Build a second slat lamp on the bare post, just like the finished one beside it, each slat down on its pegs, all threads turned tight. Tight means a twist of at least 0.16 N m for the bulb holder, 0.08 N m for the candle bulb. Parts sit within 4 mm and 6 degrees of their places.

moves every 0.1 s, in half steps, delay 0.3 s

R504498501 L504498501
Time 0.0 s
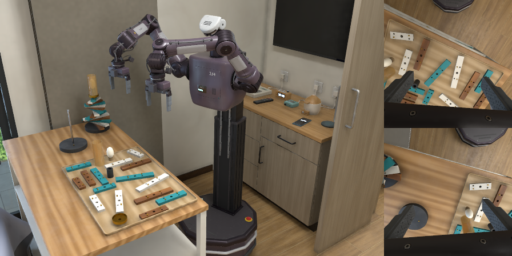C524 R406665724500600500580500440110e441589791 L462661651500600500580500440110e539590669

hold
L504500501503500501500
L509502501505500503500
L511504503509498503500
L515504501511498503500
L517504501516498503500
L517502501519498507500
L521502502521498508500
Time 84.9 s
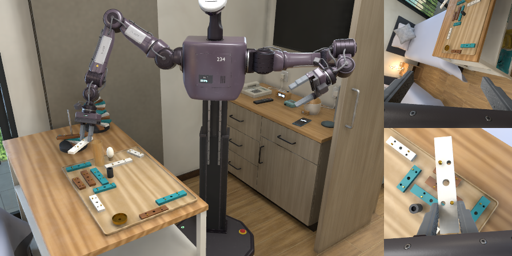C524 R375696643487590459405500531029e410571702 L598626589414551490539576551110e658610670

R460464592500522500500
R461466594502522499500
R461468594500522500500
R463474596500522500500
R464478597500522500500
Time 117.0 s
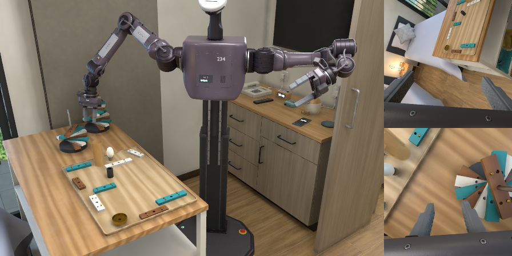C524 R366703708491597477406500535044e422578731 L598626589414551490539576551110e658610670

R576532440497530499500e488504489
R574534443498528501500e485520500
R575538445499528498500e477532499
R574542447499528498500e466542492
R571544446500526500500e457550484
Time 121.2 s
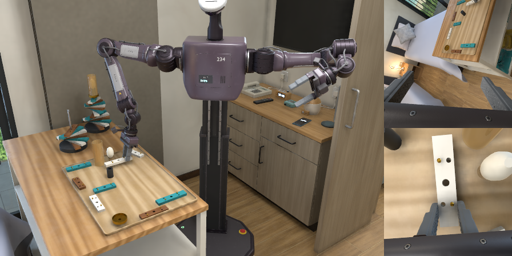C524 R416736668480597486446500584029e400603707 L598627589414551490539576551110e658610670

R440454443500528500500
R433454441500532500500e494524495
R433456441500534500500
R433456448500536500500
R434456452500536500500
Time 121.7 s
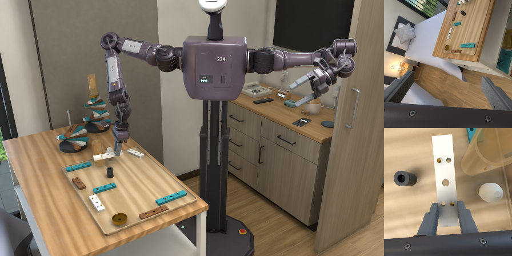C524 R405723657478597490462501592029e402600713 L598627589414550490539576551110e658610670

R434452458500536500500
R435450466502536499500
R436448478501534502500
R439444494501534502500
R443440514500536500500
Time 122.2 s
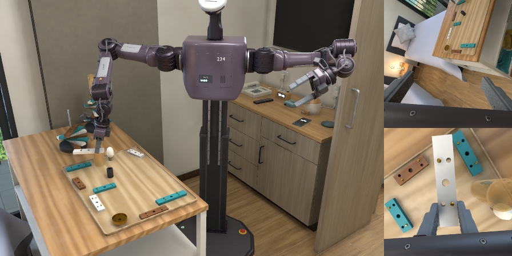C524 R386710642476597498496501600029e399606707 L598627589414551490539576552110e658610671

R450440535500536500500
R457446549500536500500e508476518
R462452560500536500500e512460524
R465458570501536502500e516448524
R469462575500534500500e520442523
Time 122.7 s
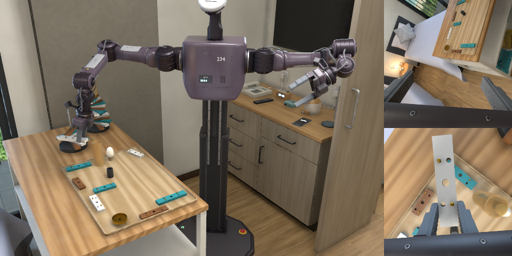C524 R370695642477597507530500595029e399606706 L597627589414551490539576551110e658610671

R470468577500534500500e522440518
R469472581500536500500e525436513
R466476586500536500500e525438507
R463480587500534500500e523444501
R459486590500534500500e517464501
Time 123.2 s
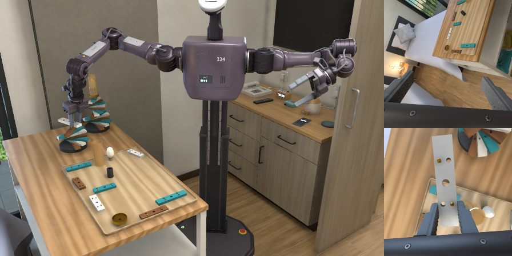C524 R360684661481597514560500580029e404592713 L597626589414551490539576551110e658610670

R458490593500534500500
R459496590501532502500
R462502585501528502500
R465508574500522500500
R473514559500516500500
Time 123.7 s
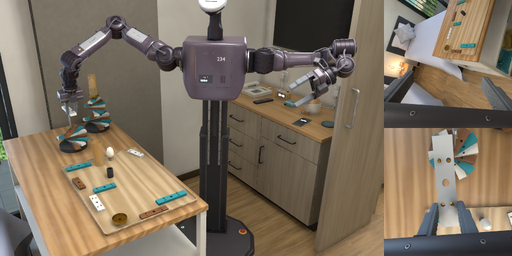C524 R349679685487597520584500555029e410580714 L598627589414551490539576552110e658610671

R482518541501510502500
R489520526
R496514514500502500500
hold
hold
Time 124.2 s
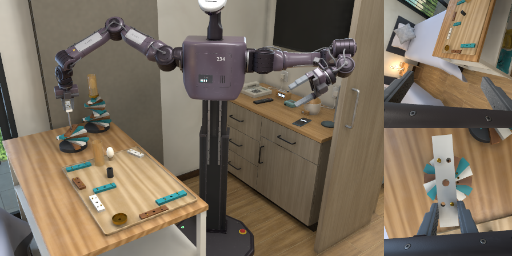C524 R341682703491597522593500538029e409582715 L597626589414551490539576551110e658610670

hold
hold
R501502502
R501506502
R503506501
R503504501
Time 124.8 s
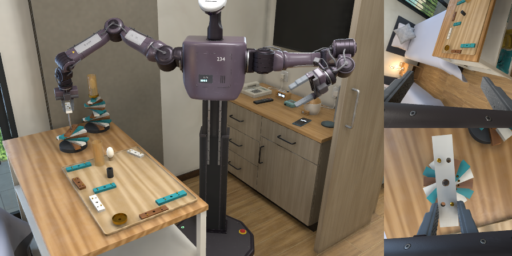C524 R340684705491597522593500537029e408583714 L597626589414551490539576551110e658610670

R503508501504500499500
R501512502506500498500
R501508502
hold
hold
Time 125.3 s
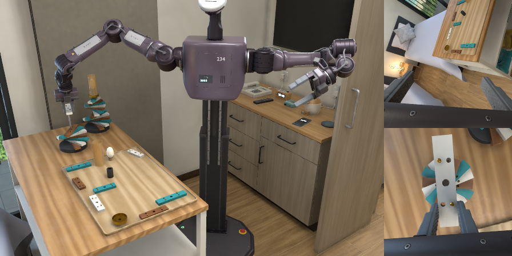C524 R340687705492597524593499537029e407584714 L597626589414551490539576551110e658610670

hold
hold
R502502499504500499500
R502508499505500496500
R500512500
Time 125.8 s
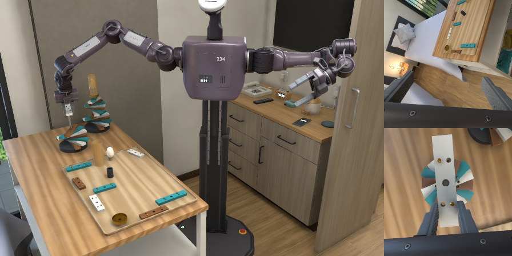C524 R340687705492597525593499537029e406585713 L597626589414551490539576551110e658610670

R500514500
R501516504495500504500
R503518503489500506500
R503528503
R503542501
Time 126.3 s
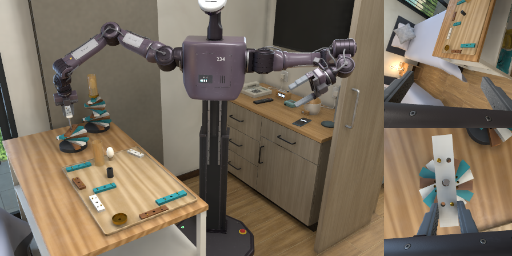C524 R340691704493596527593496537029e405587710 L597627589414551490539576552110e658610670

R502554499
R500558500
R501554502
R503546503
R503536503
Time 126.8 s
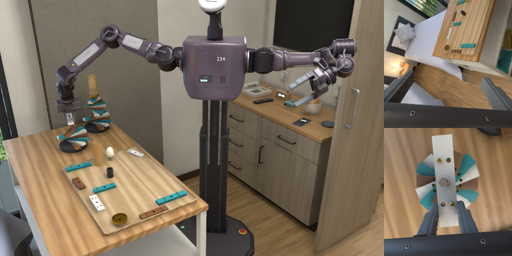C524 R340702705492597523593499537029e404591711 L597626589414551490539576551110e658610670

R503526503
R503518501
R502512499
R501506502
hold
